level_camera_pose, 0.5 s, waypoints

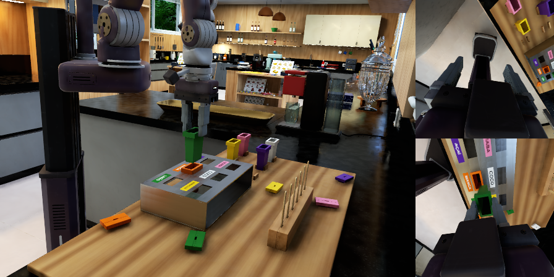R -21 198 792, 0 100 1, 89 0 -46, 33. L -12 67 1258, 0 100 0, 21 0 -98, 94. Base. Camera 404, 1 27 96, 100 -6 0
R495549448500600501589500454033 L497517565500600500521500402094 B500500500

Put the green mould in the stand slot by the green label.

R484556437500600500589500454022 L497517564
